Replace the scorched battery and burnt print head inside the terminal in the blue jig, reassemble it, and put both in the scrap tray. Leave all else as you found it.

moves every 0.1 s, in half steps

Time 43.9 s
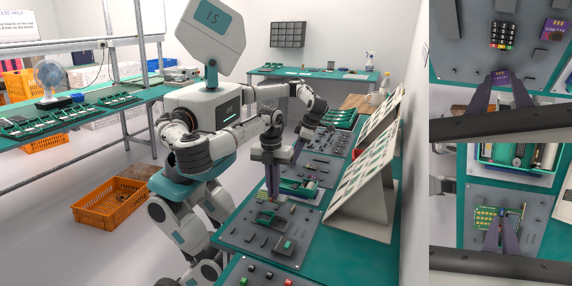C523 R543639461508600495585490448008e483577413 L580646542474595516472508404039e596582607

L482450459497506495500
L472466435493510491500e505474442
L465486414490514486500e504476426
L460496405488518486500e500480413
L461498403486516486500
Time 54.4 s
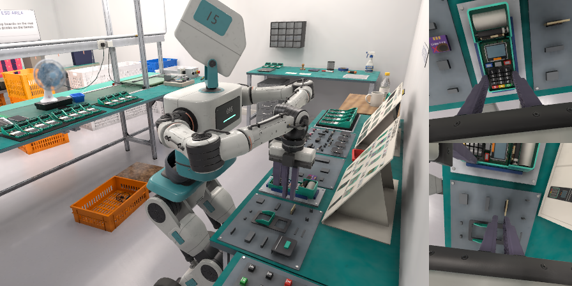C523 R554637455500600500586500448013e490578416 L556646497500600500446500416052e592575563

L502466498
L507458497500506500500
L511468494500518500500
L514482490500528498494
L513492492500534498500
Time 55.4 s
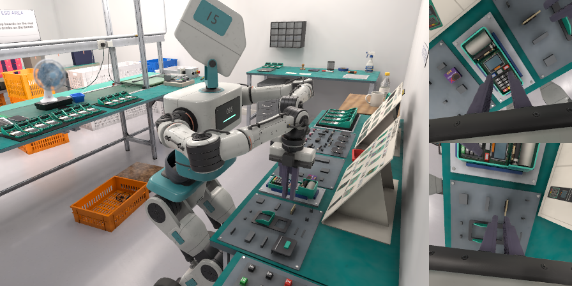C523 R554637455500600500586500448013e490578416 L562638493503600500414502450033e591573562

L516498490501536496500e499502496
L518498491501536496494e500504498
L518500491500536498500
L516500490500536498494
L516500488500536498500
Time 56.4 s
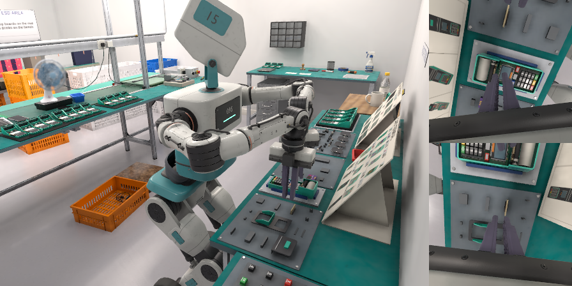C523 R554637455500600500586500448013e490577416 L571638488507600498402507517009e591575561

L516498490501538496500
L516500490499536496500e500494502
L513500492498536498500
L511504494500530498500
L509510493500518498500
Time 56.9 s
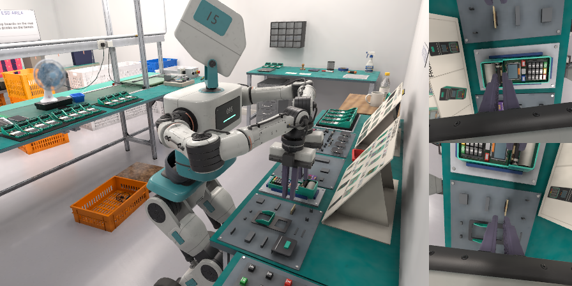C523 R554637455500600500586500448013e490578416 L575638486508600495413509548009e591575561

L507512495500508500500
L505506497500504500500
hold
hold
hold
L500510502
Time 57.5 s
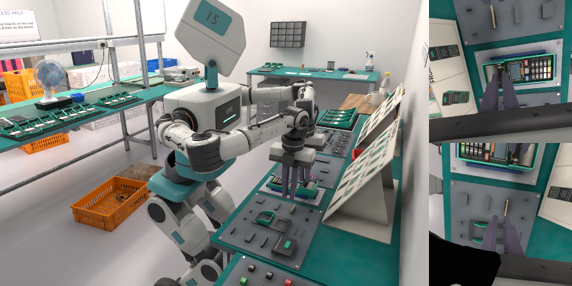C523 R554637455500600500586500448013e490578416 L576639485508600495415509552009e591576561

L497518504
L498522502
L500520500
L500518500
L500518500
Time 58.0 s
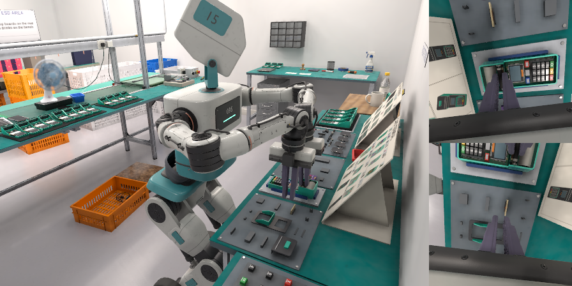C523 R554637455500600500586500448013e490577416 L576643485508600495415510552009e591578561

L498518502500500500497
L498518502
hold
hold
hold
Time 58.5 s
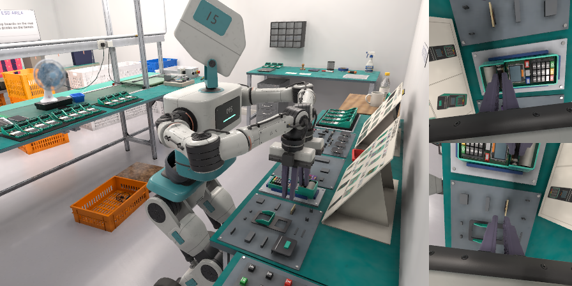C523 R554637455500600500586500448013e490578416 L576643485509599494415511552007e591578561

hold
hold
hold
L498510502
L498500502
L500492502
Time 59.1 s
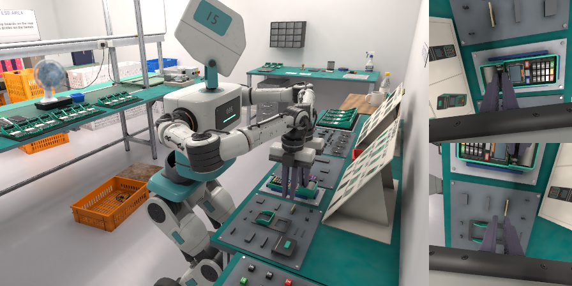C523 R554637454500600500586500448013e490578416 L576643485509599495415510552007e591578561

R501498504500500500503 L500482500
R511500518 L500468500
R523502532e530492515 L503462505
R535504550e549490526 L520462529
R542504565500500500497e563496536 L536468554
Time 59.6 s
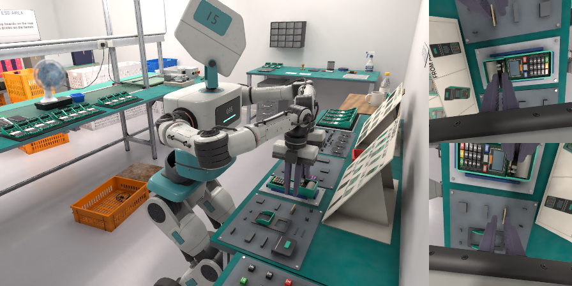C523 R559637461500600500585500448016e496576420 L578635488509599495415510552007e592574564

R549506575e568500543 L545482572
R551506575e567496549 L550496579
R549506573 L550500581
R546504568 L547504574
R534504552 L534512554
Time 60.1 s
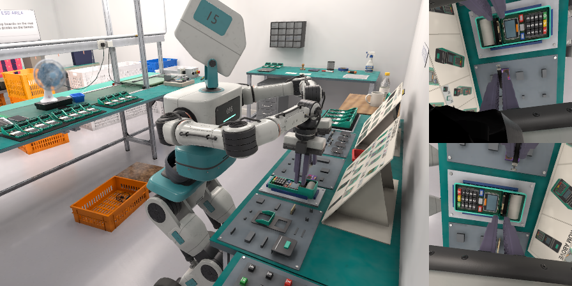C523 R571639481499600500586500448013e514576433 L590633508509599494415510552007e597575586

R525502534 L519520531e501502531
R514500516 L508514513e500500512
R503500505500500500503
hold
hold
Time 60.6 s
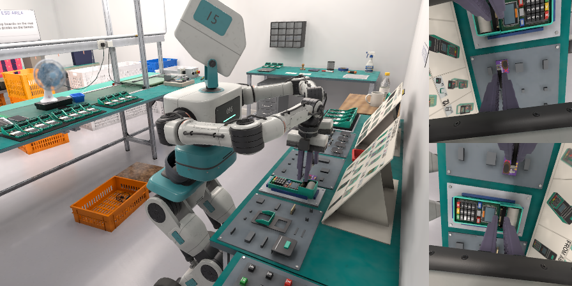C523 R575639486499600500585500448015e518576437 L593636513508599495415510552007e597576591

R500500500500500498497
hold
hold
R500510500
R502522502
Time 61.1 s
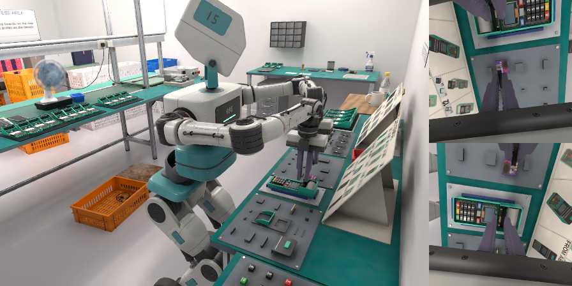C523 R575639486500600500585500448016e518576437 L593636513508600495415510552007e597576590

R502522502500502500500
R500518502
R500516500
R500514500
R500508500
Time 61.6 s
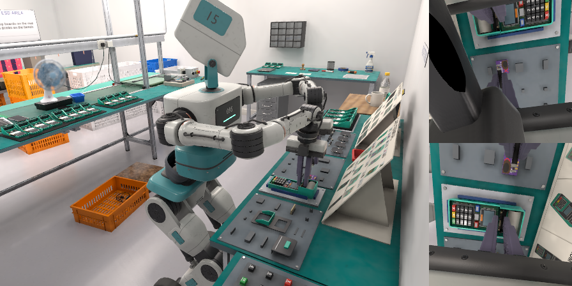C523 R575644486500600500585500447012e518579437 L593636513508600495415510552007e597576590

hold
R500500500500500500503
R500500500500500500496
hold
hold
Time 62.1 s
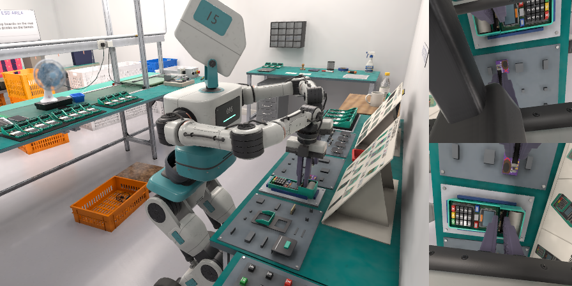C523 R575645486500600500585500447015e518579437 L593636513508600495415510552007e597576590

R500500500500500500495
R500500500500500500497
hold
hold
hold
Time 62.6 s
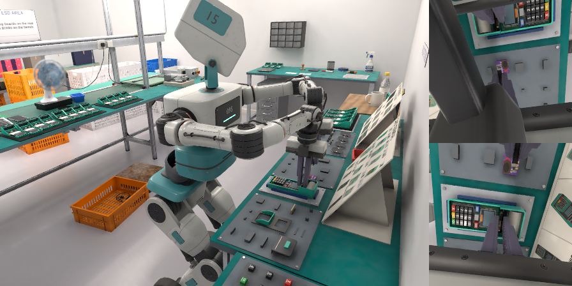C523 R575645486500600500585500447006e518579437 L593636513508600495415510552007e597576590

hold
hold
hold
R500500500500500500497
hold
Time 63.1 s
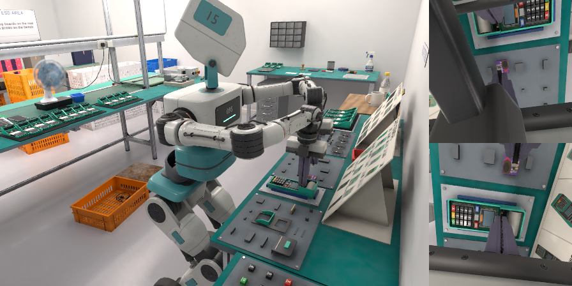C523 R575645486500600500585500447002e518579437 L593636513508600495415510552007e597576590

hold
R500490500500500500504
R500478500
R500468500
R501464496e498478502
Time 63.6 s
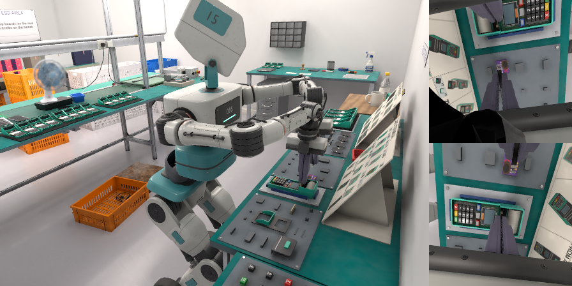C523 R575641486500600500585500447002e518577437 L593636513508600495415510552007e597576590

R497458483e489472494
R492460462
R486492437
R481528418500498502500
R478546409
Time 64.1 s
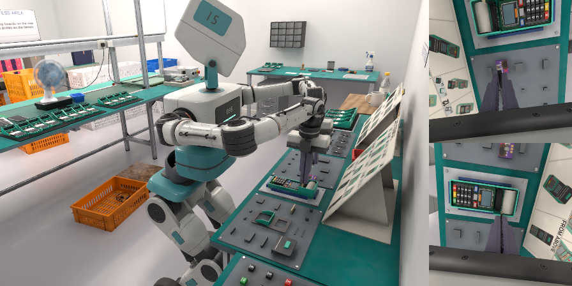C523 R572637473500600500585500448002e511576430 L593636513508600495415510552007e597576590

R481546416
R486546435
R490548458e478516482
R495540481
R499526496
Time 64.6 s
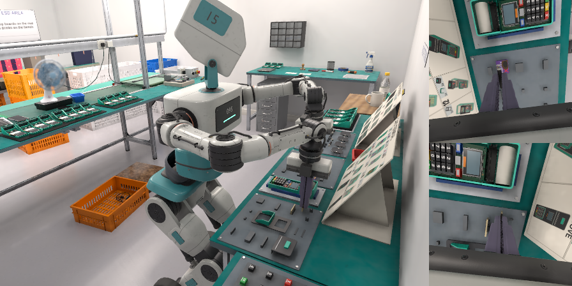C523 R569649458499600500585501448002e503582423 L593636513508600495415510552007e597576590

R500514500
hold
hold
R500502500500500500512
hold
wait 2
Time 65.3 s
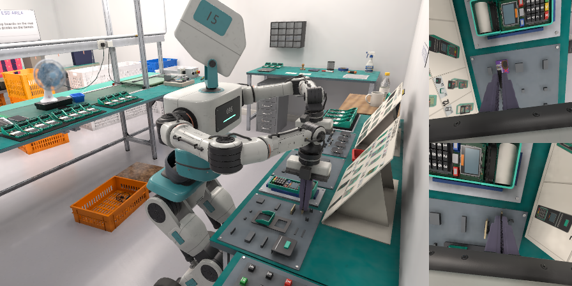C523 R569651458500600500586500448003e503583423 L593636513508600495415510552007e597576590

hold
hold
R500490500
R500476500
R488468498
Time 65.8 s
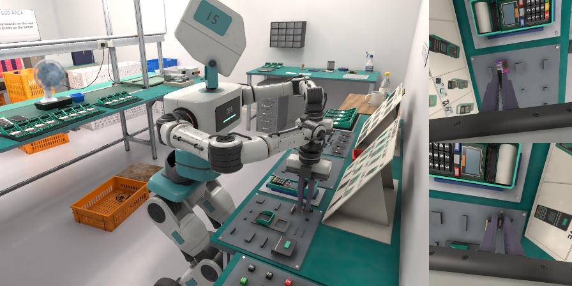C523 R569649458500600500586500448014e503582423 L593636513508600495415510552007e597576590

R464470494
R454478495
R460492496
R476500498
R490502498
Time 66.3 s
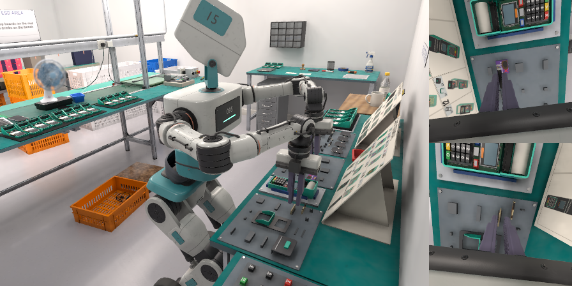C523 R560644457500600500586500448014e495580418 L593636513508600495415510552007e597576590

hold
hold
R500514500
R500526502
R500528502
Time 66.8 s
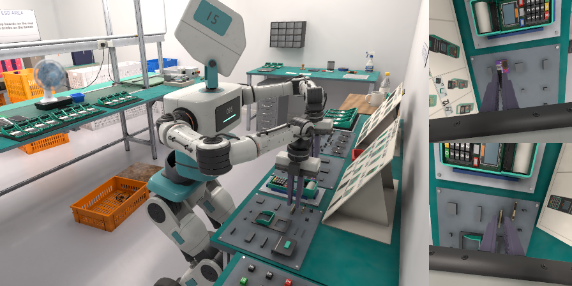C523 R559647457500600500585500448014e495581418 L593636513508600495415510552007e597576590

R500520500
R500510500
R500504500
hold
R500500500500500500495
hold
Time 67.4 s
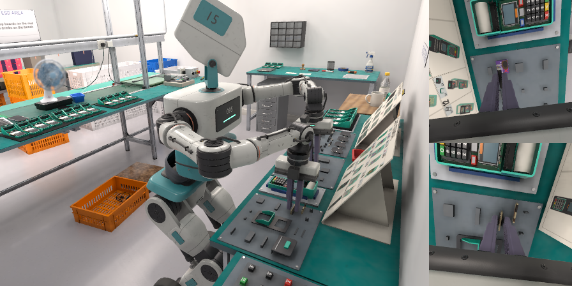C523 R559650457500600500586500448014e495583418 L593636513508600495415510552007e597576590

hold
hold
R500500500500500500497
R500500500500500500497
hold
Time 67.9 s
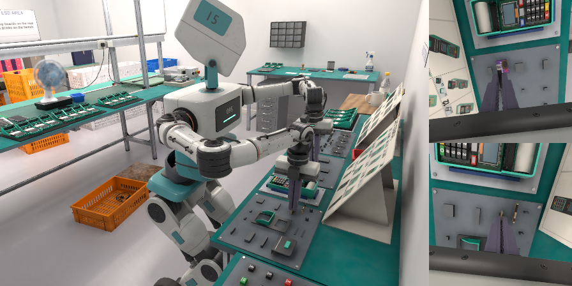C523 R559650457500600500586500448003e495583418 L593636513508600495415510552007e597576590

R500500500500500500497
hold
hold
R500500500500500500504
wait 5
R500488500
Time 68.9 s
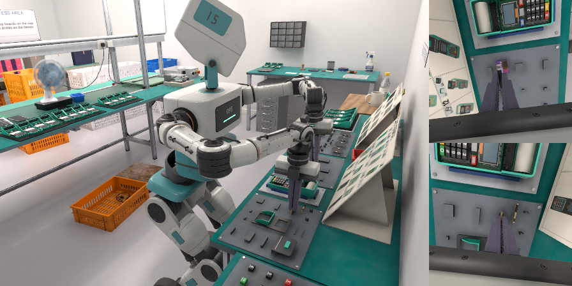C523 R559650457500600500586500448002e495583418 L593636513508600495415510552007e597576590

R502472502
R508458515e511476508
R517454531e527470518
R530462555e544478529
R539472573e558482542
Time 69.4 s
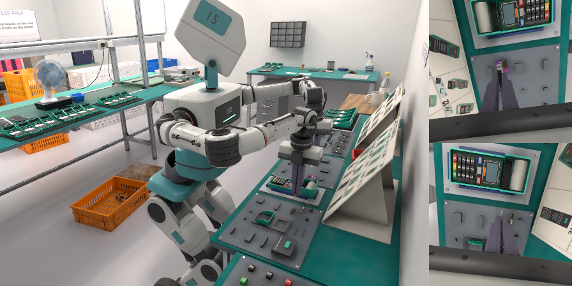C523 R564639466500600500585500448002e501577422 L593636513508600495415510552007e597576590

R542476580e561484548
R544476578e559484552
R541484573502502498500e553490551
R535492562e540494543
R520510538
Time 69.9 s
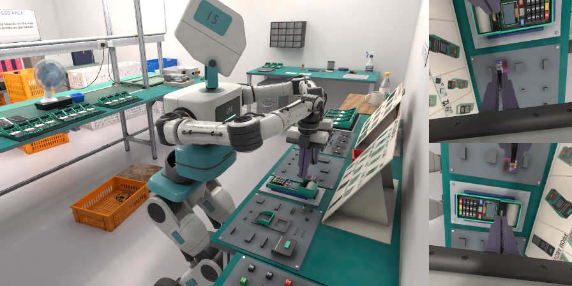C523 R574635485500600500585500447002e516574436 L593636513508600495415510552007e597576590

R508526513
R502522502
hold
hold
hold
R500512498
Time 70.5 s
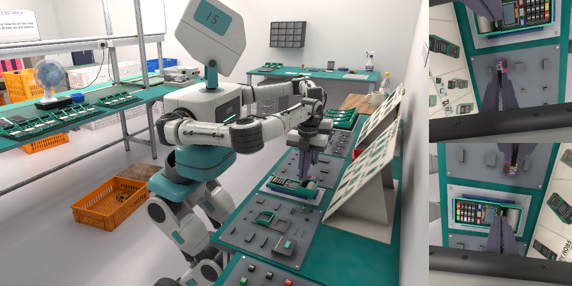C523 R575639486500600500585500447002e518576437 L593636513508600495415510552007e597576590

R500524498
R500528500
R500522500
R500514500
hold
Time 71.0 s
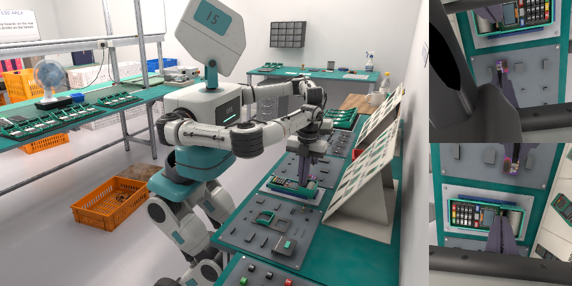C523 R575644486500600500585500447002e518579437 L593636513508600495415510552007e597576590

hold
hold
R500502500
R500504500500500500510
hold
hold
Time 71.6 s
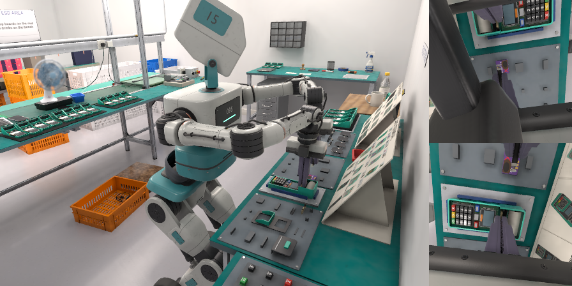C523 R575645486500600500585500447002e518579437 L593636513508600495415510552007e597576590

hold
hold
hold
R500496500
R500480500
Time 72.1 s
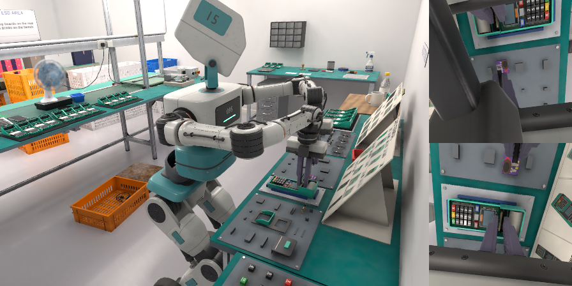C523 R575644486500600501585500447012e518579437 L593636513508600495415510552007e597576590

R498460498
R488446486500504500500
R479444477500510500540e476466482
R477464476500520500540
R481488481500530502540
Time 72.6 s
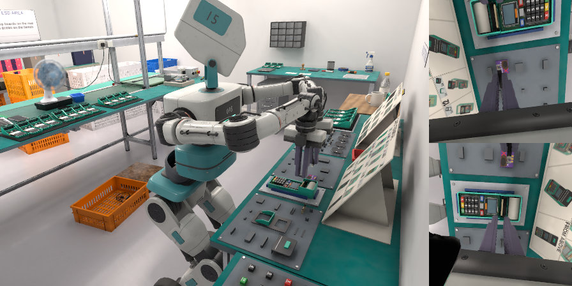C523 R571633482501600500579500438025e514573434 L593636513508600495415510552007e597576590

R481502479500536502540
R476504474500538502540
R470506469500536500526
R469508467500536500500
R469508467500538502500
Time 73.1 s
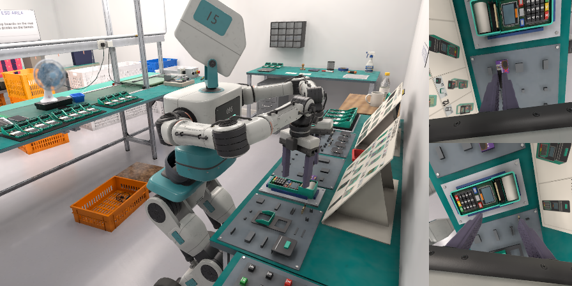C523 R564634474501600500552500415080e506573427 L593636513508600495415510552007e597576590

R469508467500538502500 L498500498
R469508467500536500500 L489502482
R469508467500536500500e463496478 L476504460
R469508467500536502500 L461506437
R469506467500536502500 L451508423
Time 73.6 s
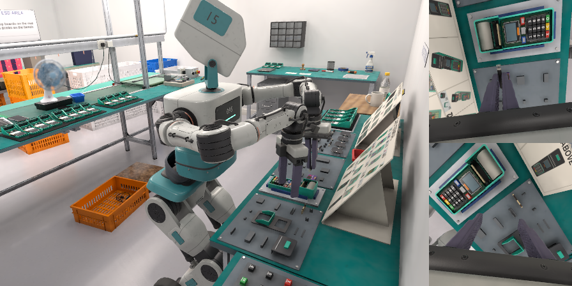C523 R555636465500600500519500402080e496573420 L587637502508600495415510552007e596576582

R469506467500536500500 L448508417
R469508467500536500500 L450506419e477492417
R469508467500536502500 L459504437
R469506467500536502500 L472504457
R471506467500536500500 L487502478
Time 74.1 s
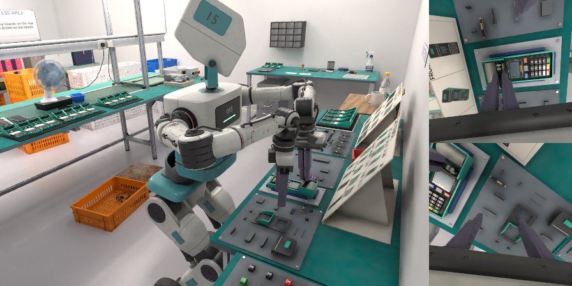C523 R547638455500600500485500401080e485575415 L576639486508600495415510552007e591575562

R471508467500536500500
R469508467500538500500 L500500500
R471508467500536502500 L500500500
R478506474500534502500
R482508483500530500500e476498496
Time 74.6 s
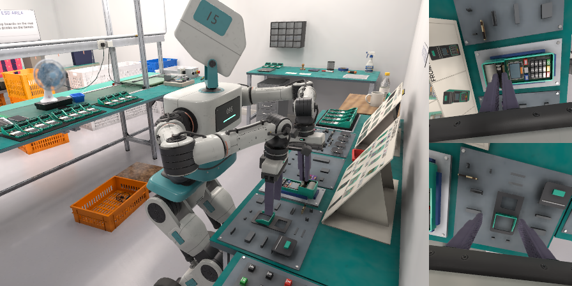C523 R540640447500600500453500412080e474577411 L576639485508600495415510552007e591576561

R486520486500518500500
R488530486
R491524493
hold
R500500500
hold
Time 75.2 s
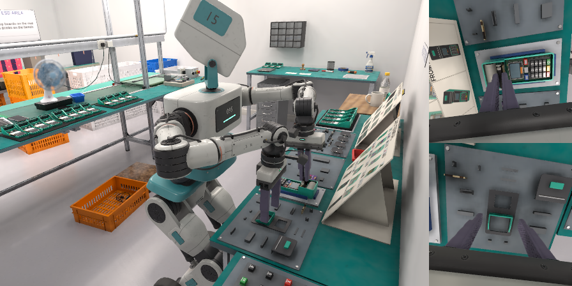C523 R538645445500600500448500415080e471578410 L576638485508600495415510552007e591576561

R500502500 L500502500
R500518500 L500510500
R500532500 L498520500
R500534500 L498522500
R500524500 L500518500
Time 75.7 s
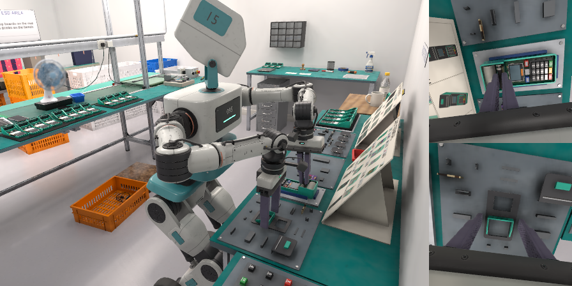C523 R538651445500600500448500414080e471580410 L576642485508600495415510552007e591577561

R500512500 L500512500
R500504500
hold
R500500500500500500495
hold
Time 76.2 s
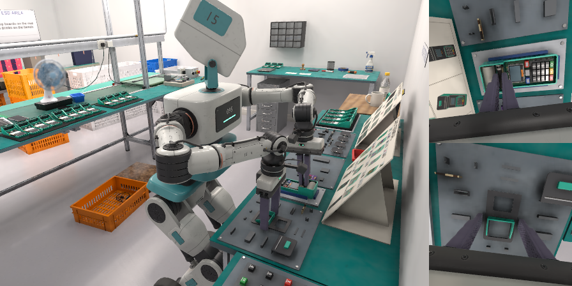C523 R538652445500600500448500414077e471581410 L576643485508600495415510552007e591578561

hold
R500500500500500500495
hold
R500500500500500500495
hold
hold
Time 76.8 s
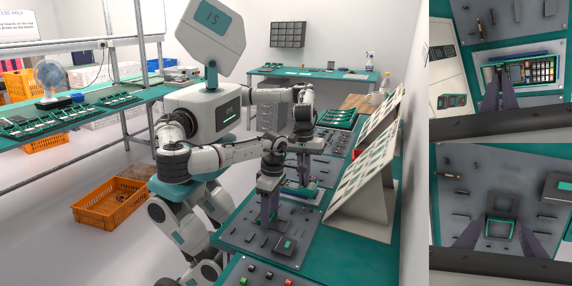C523 R538652445500600500448500414068e471581410 L576643485508600495415510552007e591578561

hold
R500500500500500500495
hold
hold
R500500500500500500490 L500500500500498500505
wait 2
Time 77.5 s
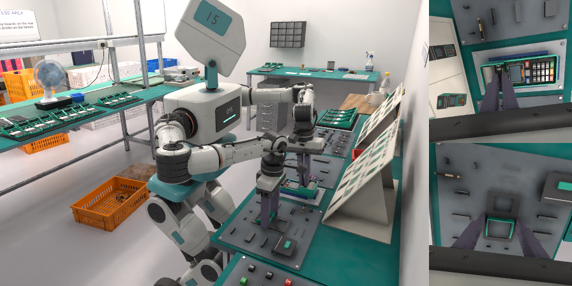C523 R538652445500600500448500414068e471581410 L576643485508600495415510551007e591578561

hold
hold
hold
L500492500
L500476500
L505462507500498500500
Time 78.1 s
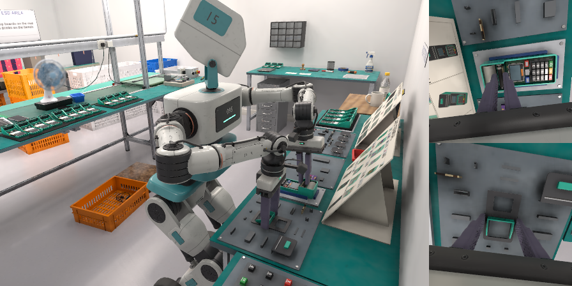C523 R538652445500600500448500414068e471581410 L576641485509599495415510551012e591577561

L511456520500494502500
L514464525498484502540
L513482518498474502500
L512494516496466501500e505490519
L511498520496464501500
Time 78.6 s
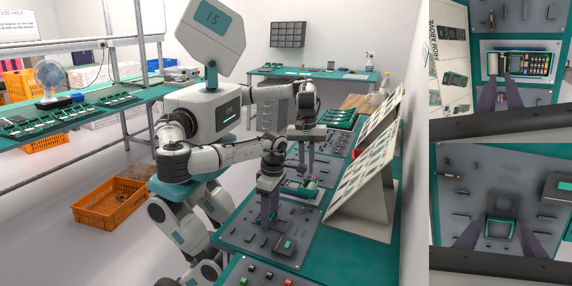C523 R538652445500600500448500414068e471581410 L579634490508599494407510534029e593574567

L514498525496464501500
L518500527496464501500
L520500527496464501500
L518500529496464501500
R500490500 L518500529496464501500
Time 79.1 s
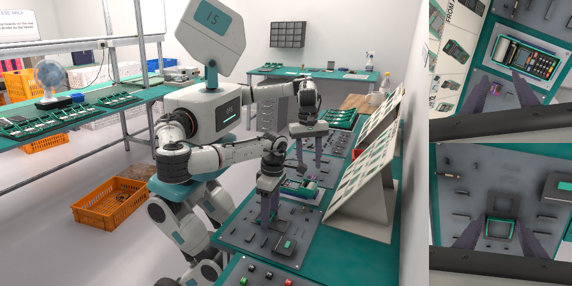C523 R538652445500600500448500414068e471581410 L584633497510599492400510500052e595574575

R502474500 L518500529496464501500
R508456513 L518500529496464501500
R516442537 L518500529496464501500
R527448563e556466517 L520500529496464501500e503494533
R539468585e577470524 L520500529496464501500
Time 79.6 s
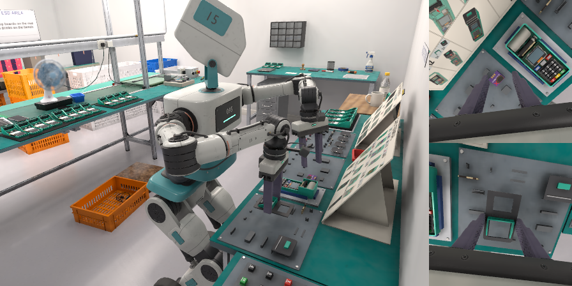C523 R541641453500600500448500414068e478576412 L589633506512599491406508466052e596574585

R544482596e590474534 L518500529496466501500
R545488600 L518502529496466501500
R545488600 L518500529496464501500
R545488600 L520500529496464501500
R544488596 L520500529496464501500
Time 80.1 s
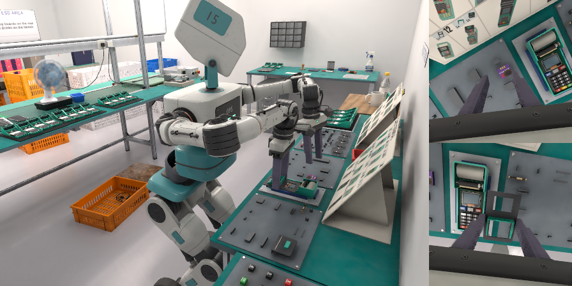C523 R553637480499600500448499415068e502570425 L594633513513599491423504436052e596574594

R541492589 L518500529496464501500
R532506570e551494549 L514500525496464501500
R518526539 L511500518496466501500
R508530513 L510508514496474501500
L510520514498486500500
